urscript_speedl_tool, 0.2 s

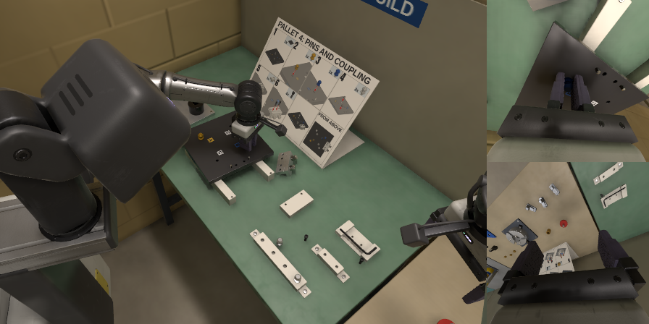R 316 502 228, 0 100 0, -26 0 96, 94. L 12 784 735, 0 100 0, -57 0 -82, 15. Base. Camera 847, 0 77 64, 100 0 0

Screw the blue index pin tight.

speedl(in_tool([0.000, 0.000, 0.000, 0.00, 0.00, 0.00]), a=5) # right
rq_move(0) # right
speedl(in_tool([0.000, 0.000, 0.000, 0.01, 0.00, 1.93]), a=5) # left
rq_move(254) # left
set_base([0.000, 0.000, 0.00])
